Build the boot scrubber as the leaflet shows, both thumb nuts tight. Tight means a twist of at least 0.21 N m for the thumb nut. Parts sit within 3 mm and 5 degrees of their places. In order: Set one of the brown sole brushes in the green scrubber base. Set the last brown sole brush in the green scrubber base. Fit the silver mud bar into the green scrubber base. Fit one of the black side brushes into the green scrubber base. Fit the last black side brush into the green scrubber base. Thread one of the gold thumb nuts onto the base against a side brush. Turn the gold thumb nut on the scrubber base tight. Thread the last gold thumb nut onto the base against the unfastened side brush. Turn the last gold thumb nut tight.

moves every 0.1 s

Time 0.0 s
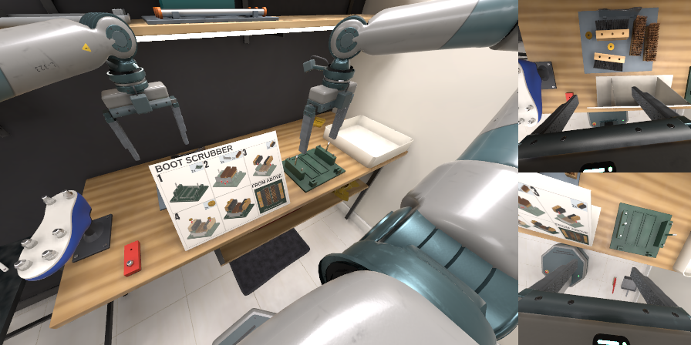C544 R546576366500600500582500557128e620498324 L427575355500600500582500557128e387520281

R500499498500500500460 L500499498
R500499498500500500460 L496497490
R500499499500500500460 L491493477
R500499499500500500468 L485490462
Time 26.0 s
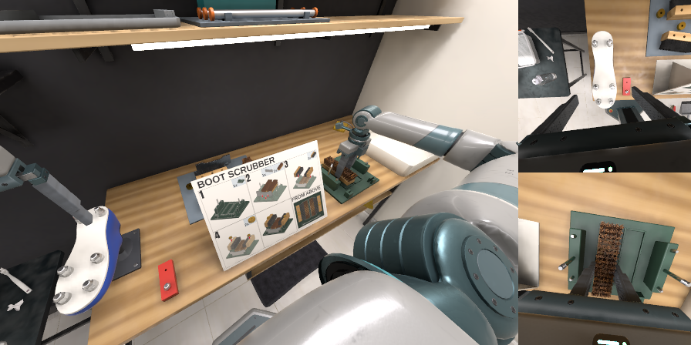C544 R592633390501600500586499552045e639560320 L399575286500600500582500557128e347523221

hold
R497500497500500501500
R495501495
R495503495500499501500
R497505496
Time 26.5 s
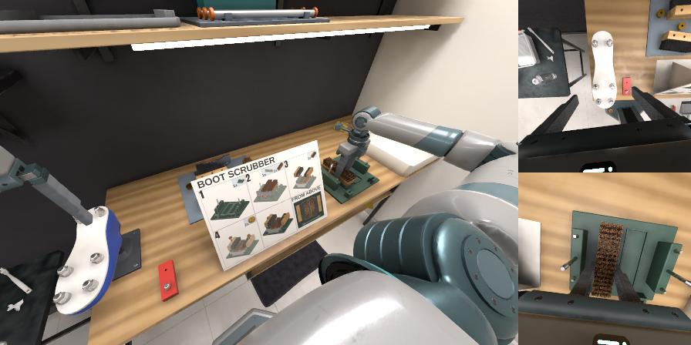C544 R591634390500600500585500552045e639560320 L399575286500600500582500557128e347523221

R498507498
R499508499
R500508499
R500507499
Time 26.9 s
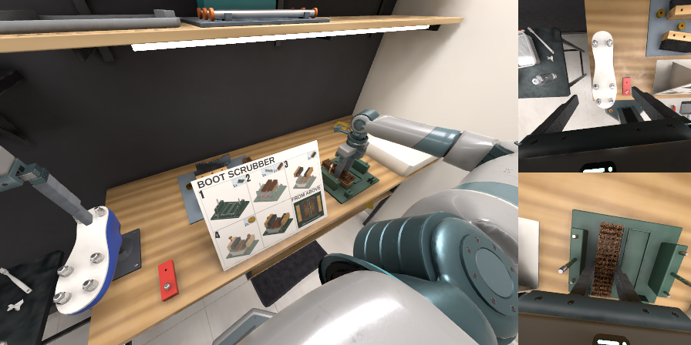C544 R591636390500600500585501553045e639560320 L399575286500600500582500557128e347523221

R500507499
hold
hold
hold
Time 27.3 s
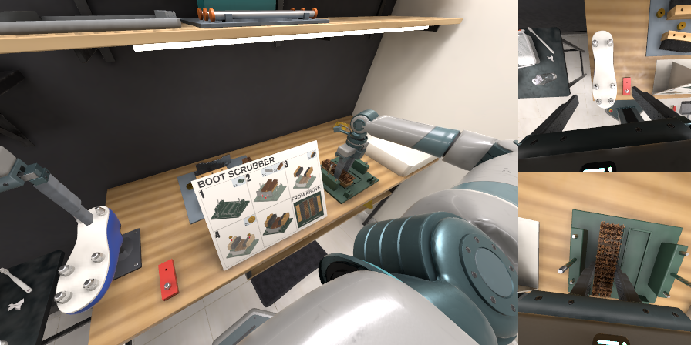C544 R591636390499600500585501553045e639560321 L399575286500600500582500557128e347523222

R500500498
R500494498e500505499
R500493498e500505499
Re500501500
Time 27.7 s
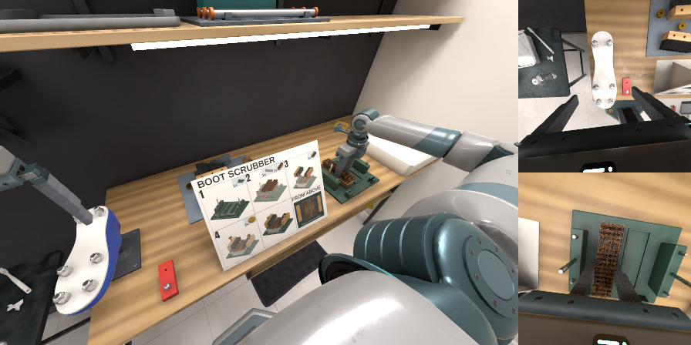C544 R591636389500600500585501553045e639560320 L399575286500600500582500557128e347523221

R500494498
hold
hold
hold
R503497503504500497500
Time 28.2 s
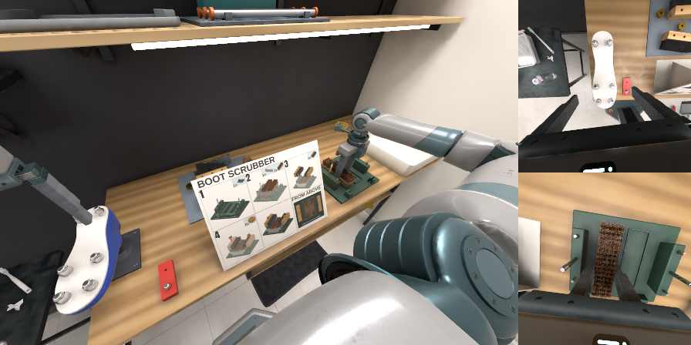C544 R591635389500600500585500553045e639560320 L399575286500600500582500557128e347523221

R505496505508500494500
R505499504508500494500
R503503501
R500504497503500498500
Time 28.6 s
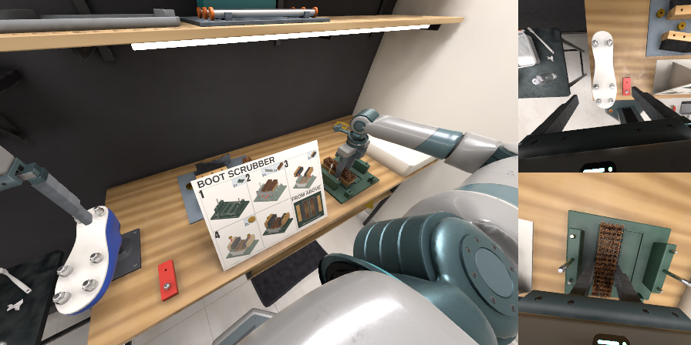C544 R592634391505600506585493552045e640560319 L399575286500600500582500557128e347523221

R499503493
R498502493499500501500
R499501494496500503500
R500503496493500505500
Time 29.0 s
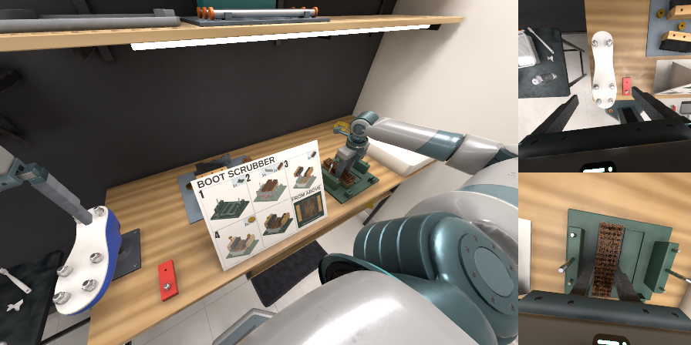C544 R592636390505600508585491552045e640561318 L399575286500600500582500557128e347523221

R500505497492500506500
R500506498
R500505499
R500503499
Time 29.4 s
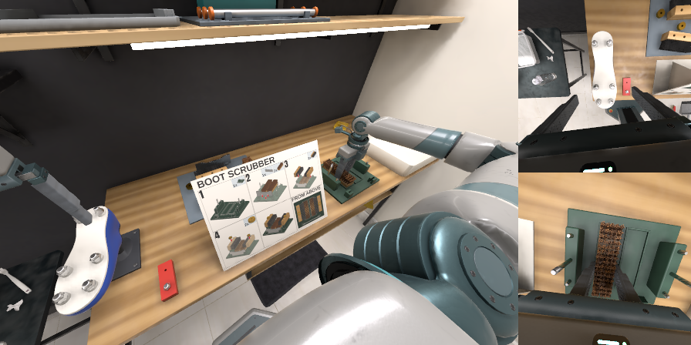C544 R592638390500600501585500552045e639560319 L399575286500600500582500557128e347523221

hold
hold
hold
R500499499500500500500
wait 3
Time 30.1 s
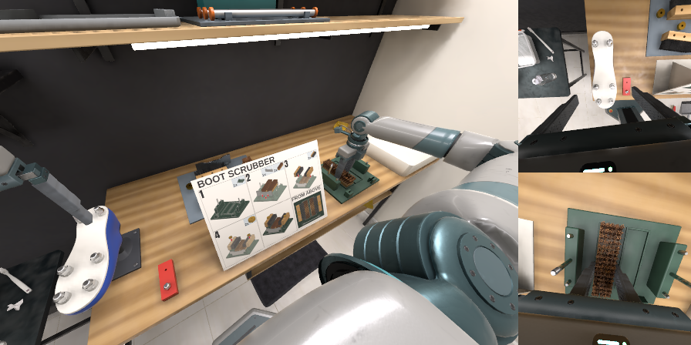C544 R592638390500600500585499552045e639559320 L399575286500600500582500557128e347523221

R500498499
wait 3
R500499499500500500510
R499499499500500500507
hold
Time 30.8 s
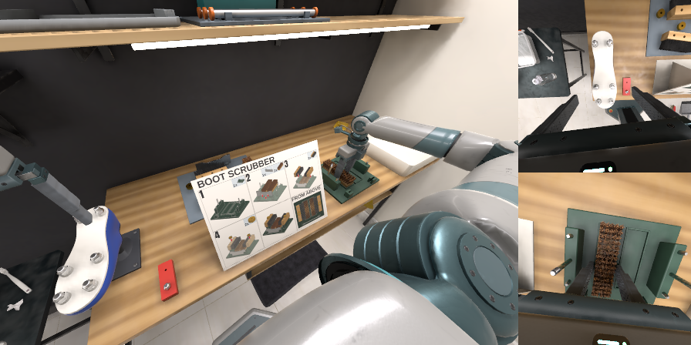C544 R592638390500600500585500552053e639559320 L399575286500600500582500557128e347523221

hold
hold
hold
R500484498499500501500
R500469499
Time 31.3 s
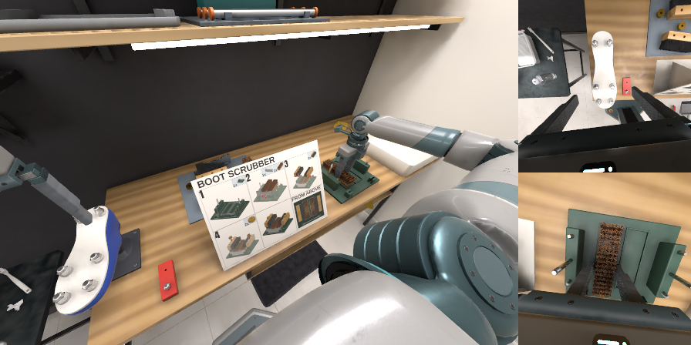C544 R592636390500600500585500552052e639559320 L399575286500600500582500557128e347523221

R496453503
R490447509
R477453520
R465464531
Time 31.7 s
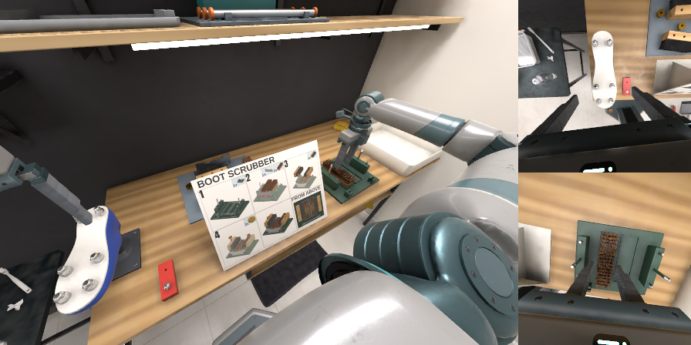C544 R588621394499600499585501552052e638557323 L399575286500600500582500557128e347523221

R455478540500501500500
R450487544
R448494545e454470552
R447497544501501500511e450470551
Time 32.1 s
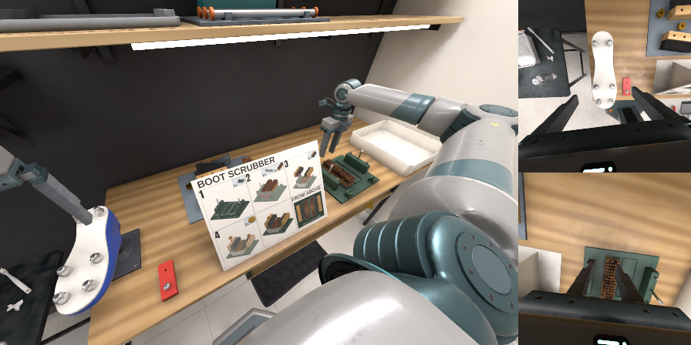C544 R575617406499600499586501551052e626548338 L399575286500600500582500557128e347523221

R445499542e447474549
R443499538501501500500e445477545
R439501531501501500500
R436502522
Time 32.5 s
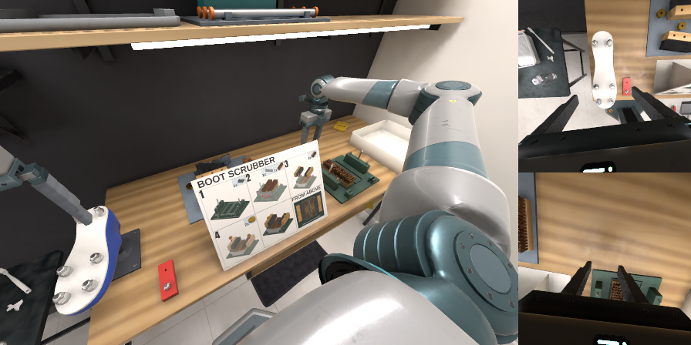C544 R555618420499600499586501550063e610540353 L399575286500600500582500557128e347522221

R433501511501502500500
R432501500
R432501488e461492520
R434501478501501501500e465492517
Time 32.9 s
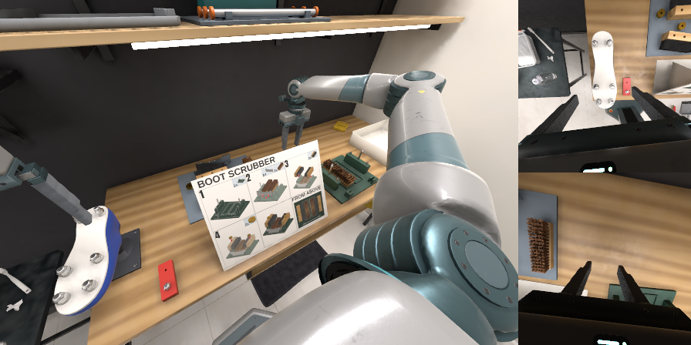C544 R534618420500600499587501549063e596537361 L399575286500600500582500557128e347522221

R437500470e470491513
R440501464500501501500
R441501460
R443503458500501500500
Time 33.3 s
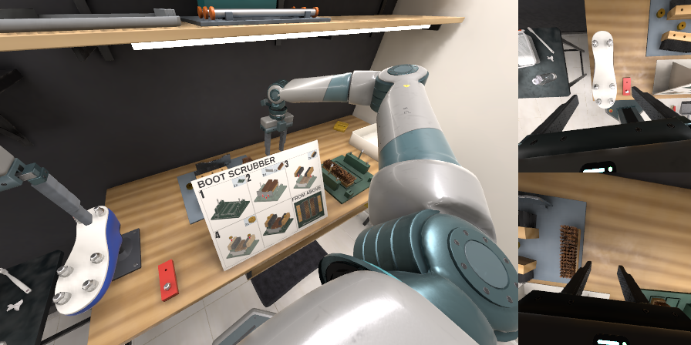C544 R514619410499600500588501548063e587535365 L399575286500600500582500557128e347522221

R444505457e467494511
R446507459500501500500
R456510465
R467512474499501501500
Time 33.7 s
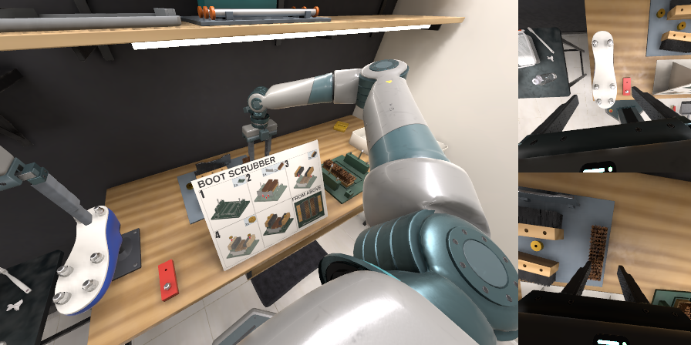C544 R498622398500600500588500547063e577533368 L399575286500600500582500557128e347522221

R481510484
hold
hold
hold
hold
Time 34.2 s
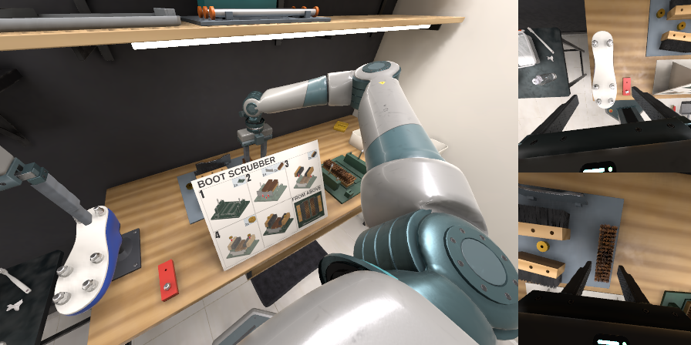C544 R495624395499600499588501547063e574534369 L399575286500600500582500557128e347522221

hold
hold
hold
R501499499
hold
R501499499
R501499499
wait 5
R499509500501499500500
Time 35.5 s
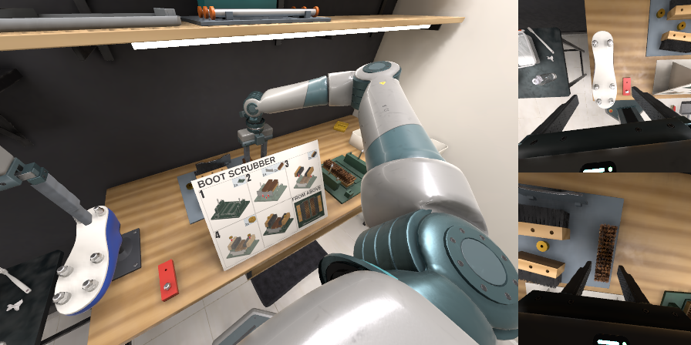C544 R495624395499600499588501547063e574534369 L399575286500600500582500557128e347522221

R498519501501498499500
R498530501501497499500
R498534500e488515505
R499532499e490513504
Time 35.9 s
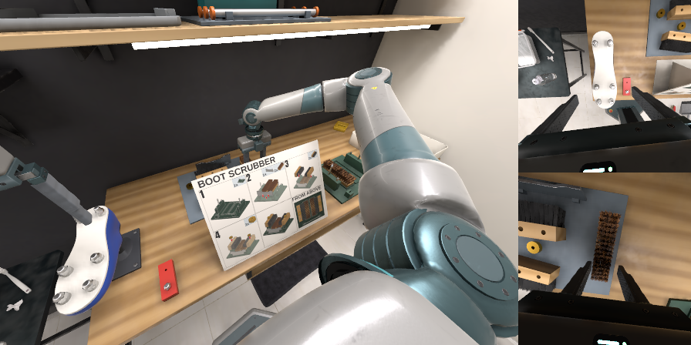C544 R494633395500600500587500549063e572538370 L399575286500600500582500557128e347522221

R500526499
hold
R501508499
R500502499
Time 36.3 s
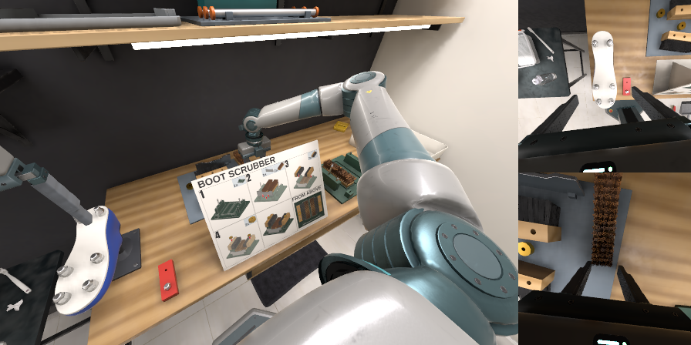C544 R494639395500600500587500549063e570540371 L399575286500600500582500557128e347522221

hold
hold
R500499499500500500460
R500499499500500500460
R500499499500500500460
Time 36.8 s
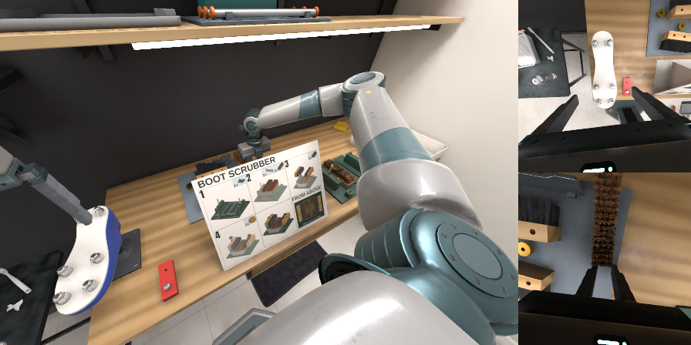C544 R494639395500600500587500549032e570540371 L399575286500600500582500557128e347522221

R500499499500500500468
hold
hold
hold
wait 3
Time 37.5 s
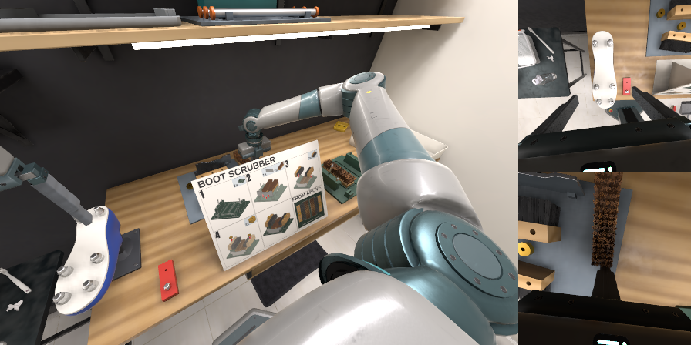C544 R494639395500600500587500549000e570540371 L399575286500600500582500557128e347522221

R501485498501500500540
R501471499501500500540
R497459504500500500540
R492457511500500500534
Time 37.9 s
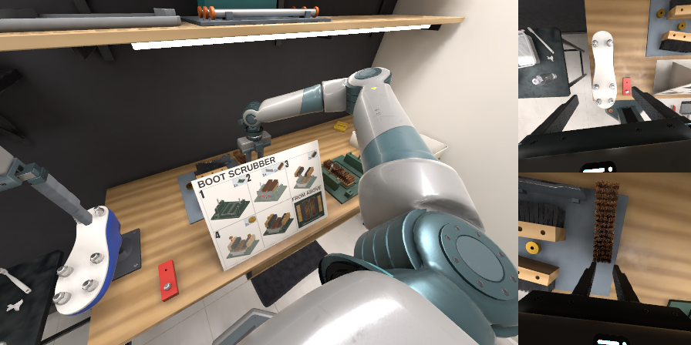C544 R494633396500600501587500549040e571538370 L399575286500600500582500557128e347522221

R482468524500499500500e477487503
R474480534500497500500e463492506
R473491536
R476496531500497500500
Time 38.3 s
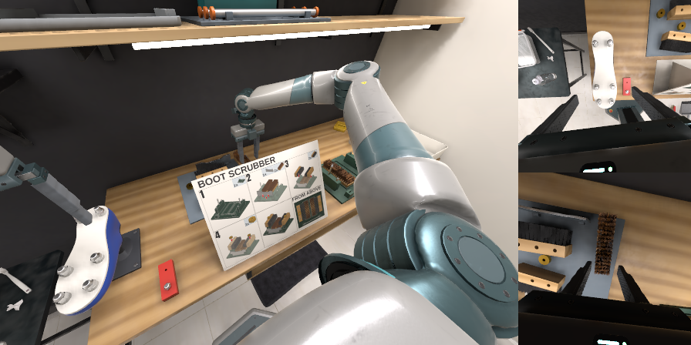C544 R487625406500600500586500551062e563534371 L399575286500600500582500557128e347522221

R485498520
hold
hold
hold
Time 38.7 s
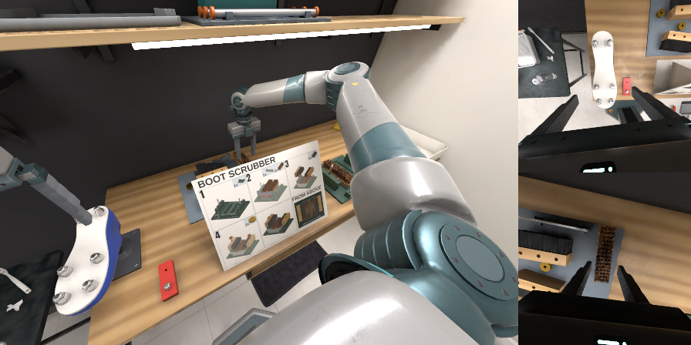C544 R484624410500600500585500552062e558535372 L400575286500600500582500557128e347522221

hold
hold
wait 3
R499506499500498500500
R498514499500497500500
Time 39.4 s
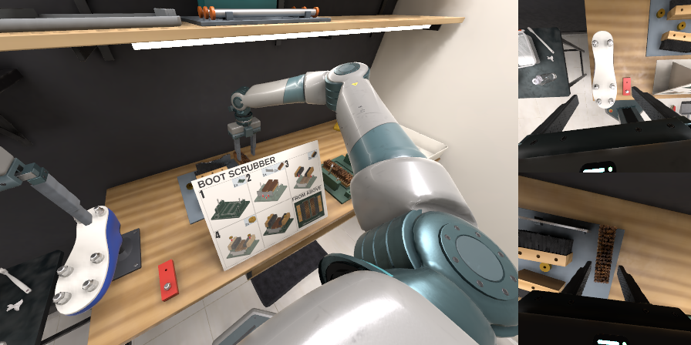C544 R484625410500600500585500553062e558535372 L400575286500600500582500557128e347522221

R497526499500497500500
R498533499
R500534499
R500529498500499500500
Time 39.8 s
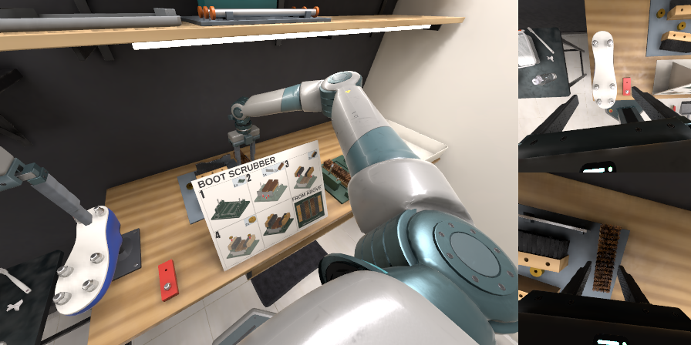C544 R483635410500600500584500555062e556541373 L400575286500600500582500557128e347522221

R501519498
hold
R500503499
hold
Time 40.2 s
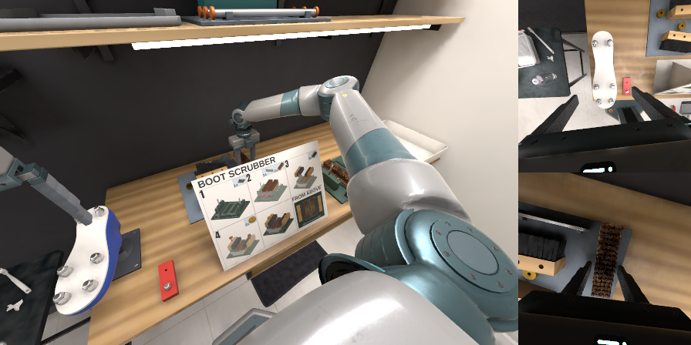C544 R483639410500600500583500555062e556543373 L400575286500600500582500557128e347522221

hold
R500499499500500500460
R500499499500500500460
R501499499500500500460
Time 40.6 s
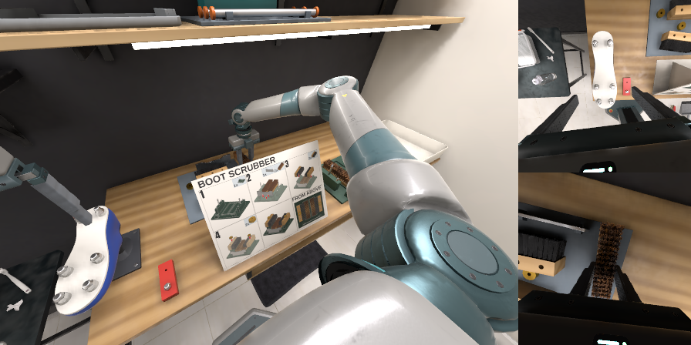C544 R483639410500600500583500555045e555544373 L400575286500600500582500557128e347522221

R501499499500500500490
R501499499500500500490
R501499499500500500490
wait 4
R502482499e500489499
R506465500e505481498
R518450504e517476496
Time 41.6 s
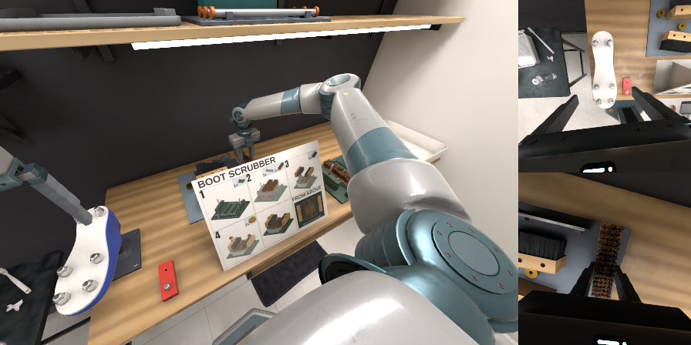C544 R484636410500600500583500555045e556541373 L400575286500600500582500557128e347522220

R533446507e530476493
R550454511500501500500e541482491
R561464514e546487489
R568477516
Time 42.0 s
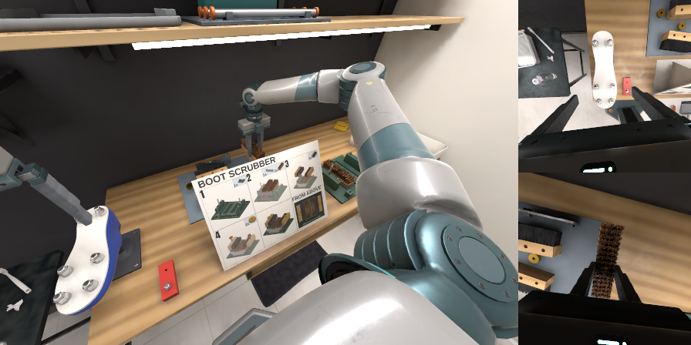C544 R496621413499600500584500555045e569534371 L400575286500600500582500557128e347522221

R571485517
R573491516500501499500
R574495514
R574496510e546507482
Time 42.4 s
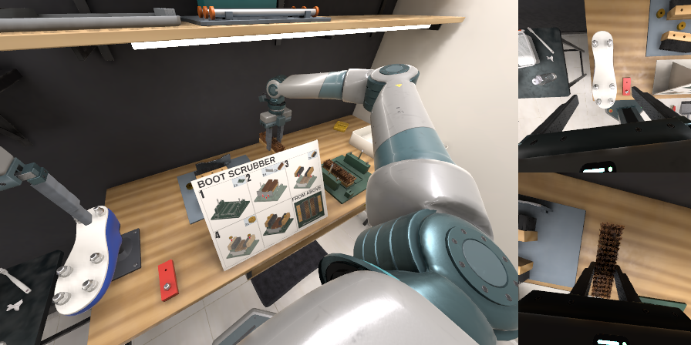C544 R519617419500600500584500554045e585535366 L399575286500600500582500557128e347522221

R575496506e546506480
R575496501e547507477
R576497496500501499500e547510475
R574497491e548511471
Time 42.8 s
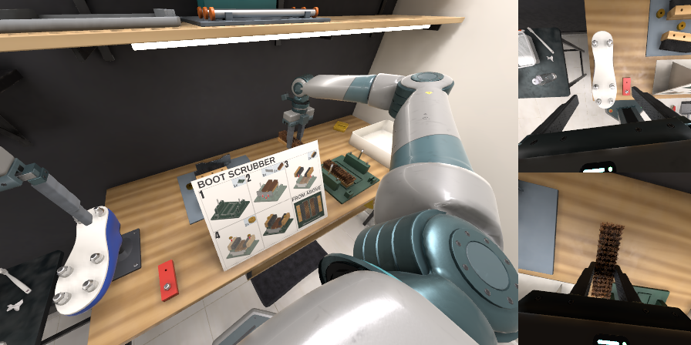C544 R543617421500600500584500554045e601538358 L399575286500600500582500557128e347522221

R574497486500501500500e548512468
R572497481
R571497476500501500500
R570498471
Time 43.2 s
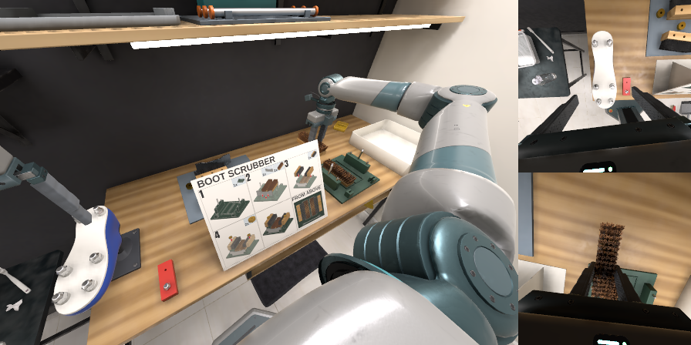C544 R566616416499600500585500553045e617542347 L399574286500600500582500557128e347522221

R569498469
R568500467
R567504466
R565511467500501499500
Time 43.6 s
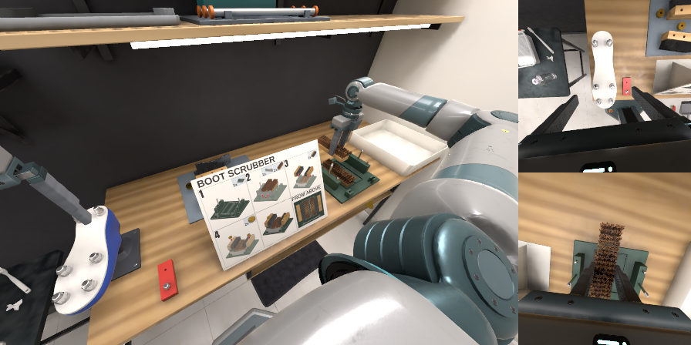C544 R588616407499600500585500553045e631551333 L399574286500600500582500557128e347522221

R560518469
R546525476
R531527483
R516520490
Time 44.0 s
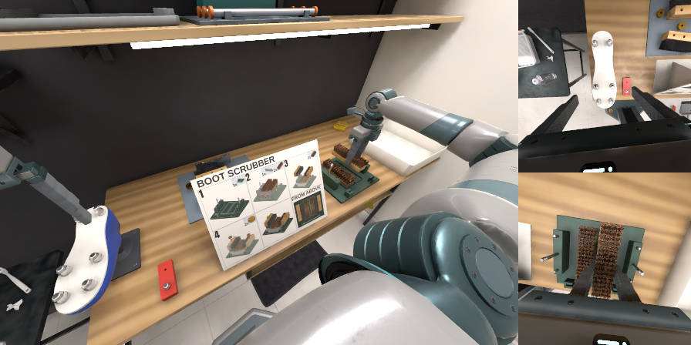C544 R604623399500600500585500552045e638558321 L399574286500600500582500557128e346522221

hold
R502503497
hold
hold
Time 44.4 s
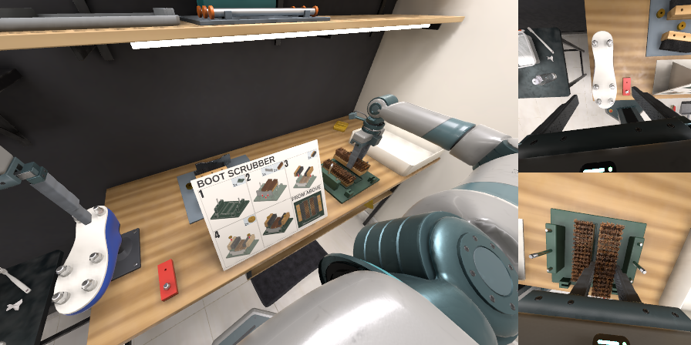C544 R606626398500600500585500552045e639558320 L399574286500600500582500557128e347522221

hold
hold
hold
R499498499
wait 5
R498505501499500504500
R497512502498500508500
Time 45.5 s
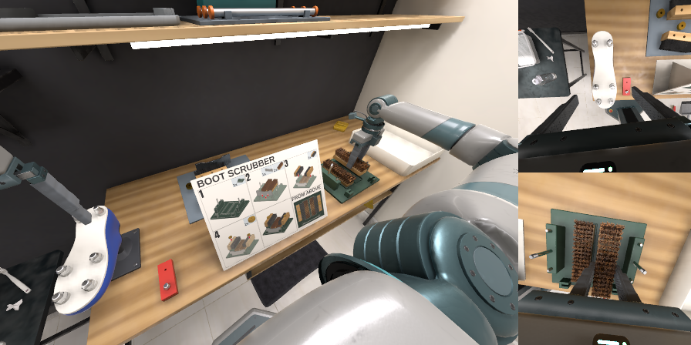C544 R605627398500600500585500552045e639558320 L399574286500600500582500557128e347522221

R497519502498500510500e498502503
R499520500499500508500e499504501
R500518499e499505501
R500513498e500503499
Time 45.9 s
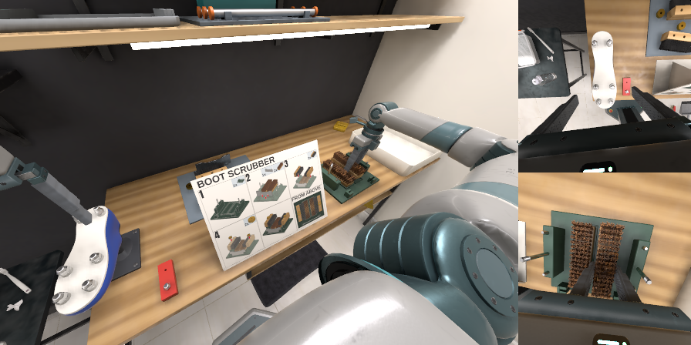C544 R605634399491600497585509552045e639560320 L399575286500600500582500557128e347523221

R503508498
R506503497
R506501497501500498500
R504501498501500496500
